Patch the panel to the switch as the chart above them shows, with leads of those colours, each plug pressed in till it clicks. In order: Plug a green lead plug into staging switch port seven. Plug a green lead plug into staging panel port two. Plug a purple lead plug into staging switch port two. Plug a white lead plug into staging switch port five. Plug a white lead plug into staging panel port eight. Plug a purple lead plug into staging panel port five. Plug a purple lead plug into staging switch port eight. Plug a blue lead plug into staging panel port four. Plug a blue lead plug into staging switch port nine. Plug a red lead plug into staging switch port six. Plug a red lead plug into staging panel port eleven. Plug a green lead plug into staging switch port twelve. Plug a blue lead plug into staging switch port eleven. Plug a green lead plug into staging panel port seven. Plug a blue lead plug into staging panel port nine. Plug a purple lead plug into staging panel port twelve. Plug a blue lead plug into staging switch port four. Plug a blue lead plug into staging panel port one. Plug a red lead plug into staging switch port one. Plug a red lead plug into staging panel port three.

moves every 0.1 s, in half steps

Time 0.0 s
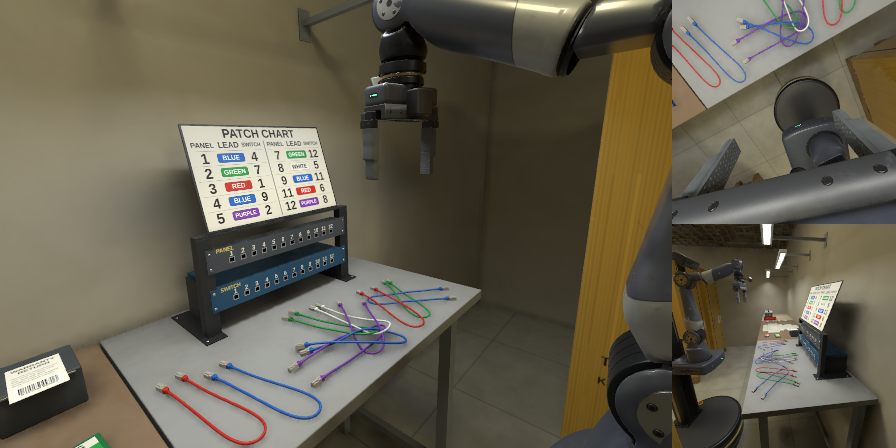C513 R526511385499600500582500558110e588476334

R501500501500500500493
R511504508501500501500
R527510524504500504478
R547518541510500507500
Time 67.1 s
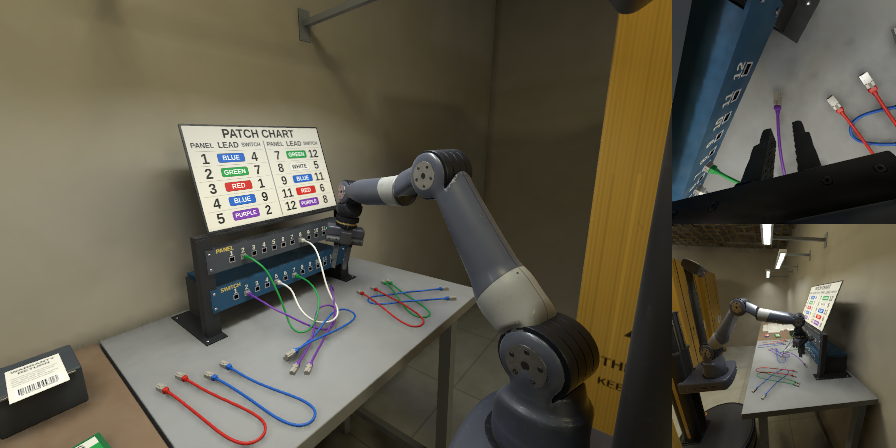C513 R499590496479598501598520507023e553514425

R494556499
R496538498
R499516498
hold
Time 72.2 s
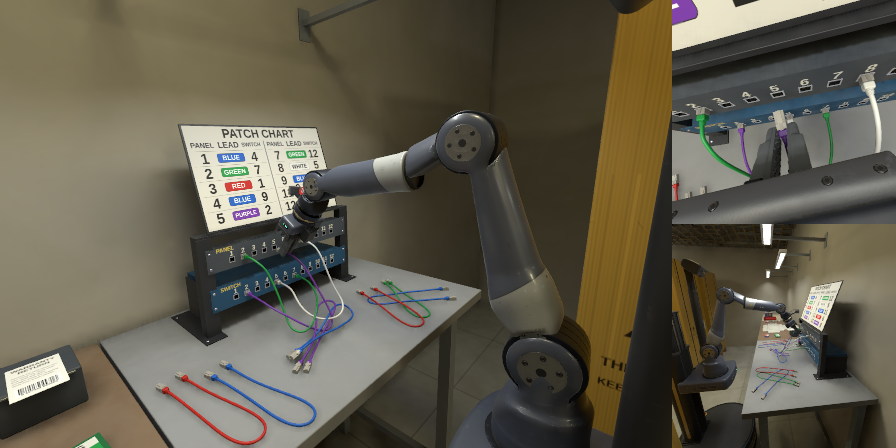C513 R464566467452579537561500579011e556499395

R487494513494504494500
R485496514
R492496513
R494496509
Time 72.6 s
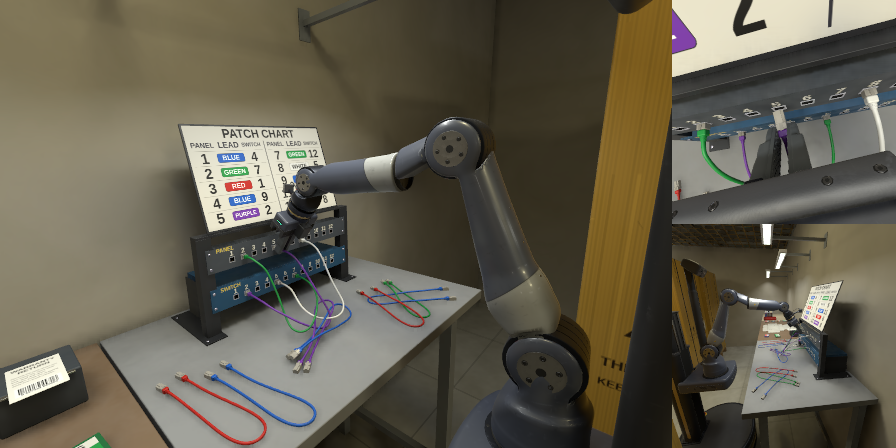C513 R461565470454581536562500578011e552501398

R494498506
R498502504
R499504503
R502504506
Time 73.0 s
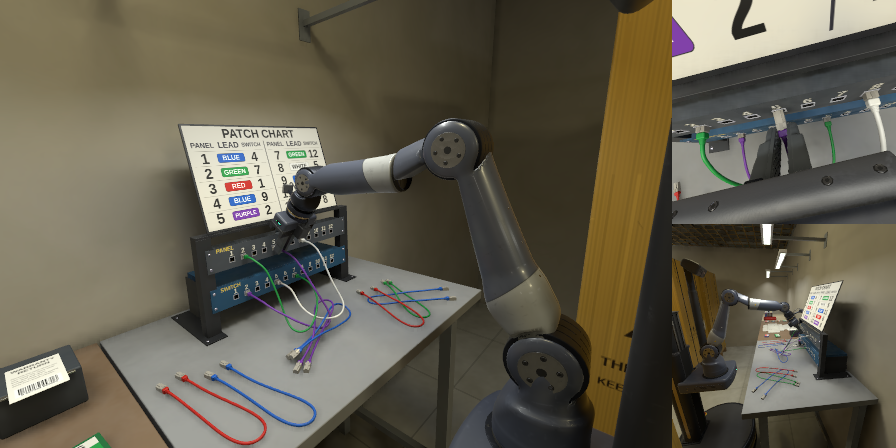C513 R460565470454581536562500578011e552502398

R504502509
R501500509498504497500
R496498508496510493500
R492496505493512490500
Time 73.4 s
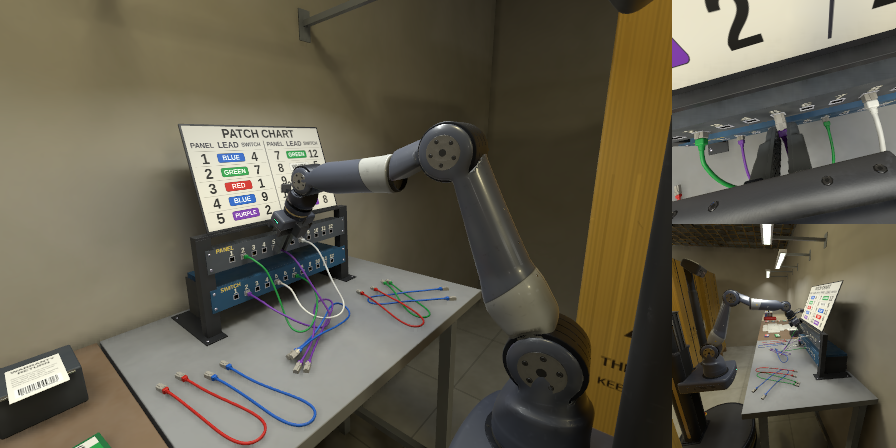C513 R460565471459584535565500576011e550503399

R488496508492512491500
R484498513495508496500
R482498517
R483498518
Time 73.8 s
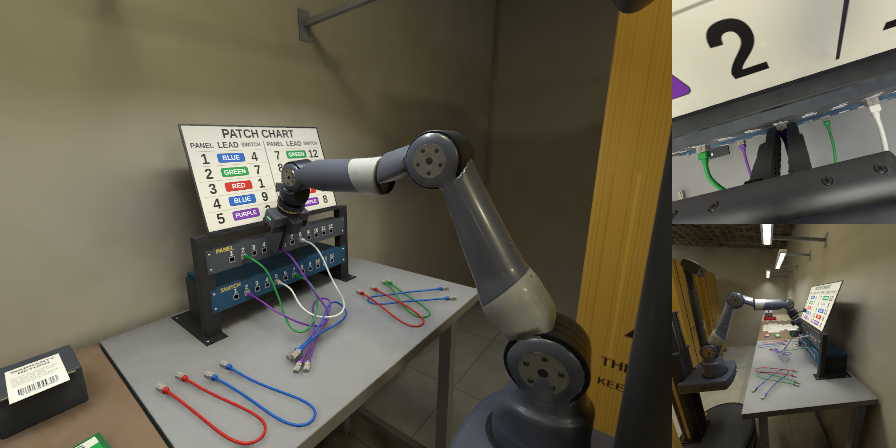C513 R458565472464587533569500573011e545506402

R485498517
hold
hold
R491500508
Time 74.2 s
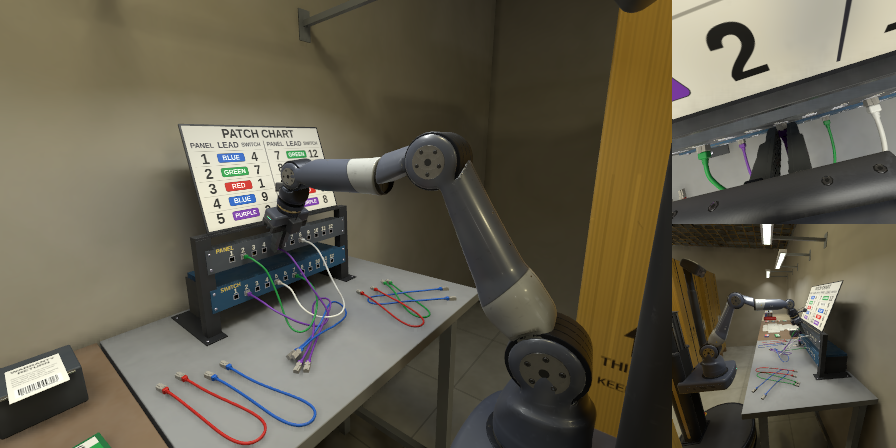C513 R458565472465587533569500573011e544507403

R498500504
R498500501
hold
hold
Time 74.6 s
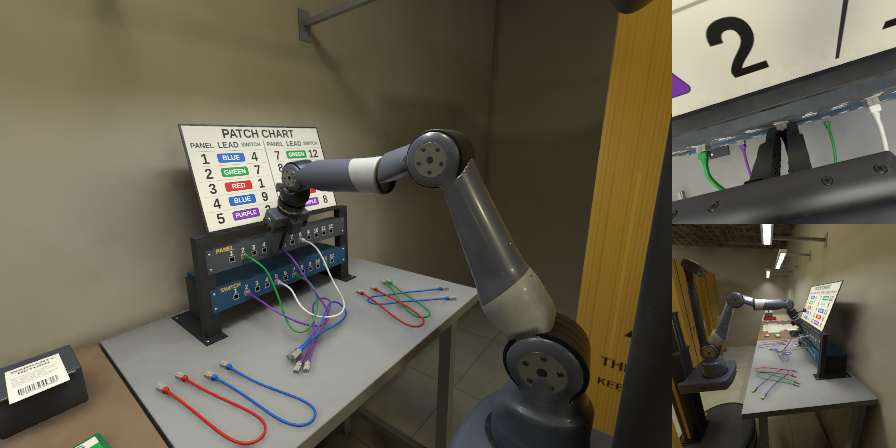C513 R458565472463587534569500573011e546506402

R499500503501500502510
R499500503501500502509
hold
hold
